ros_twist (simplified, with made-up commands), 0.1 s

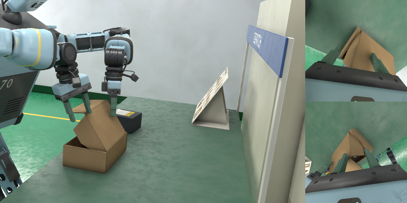R 452 -76 200, 21 26 -94, -42 -84 -33, 53. L 453 154 158, 6 -8 -99, 51 -85 10, 90. Base. Camera 1067 -1090 552, -33 91 -24, 93 36 9

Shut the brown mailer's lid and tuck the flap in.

right_twist: {linear: {x: -0.170, y: 0.100, z: 0.075}, angular: {x: -0.73, y: 0.01, z: 1.12}}
right_gripper: {position: 0.013}
left_twist: {linear: {x: 0.080, y: -0.055, z: 0.047}, angular: {x: 0.34, y: 0.96, z: -1.00}}
left_gripper: {position: 0.090}
cmd_vel: {linear: {x: 0.000, y: 0.000}, angular: {z: 0.00}}
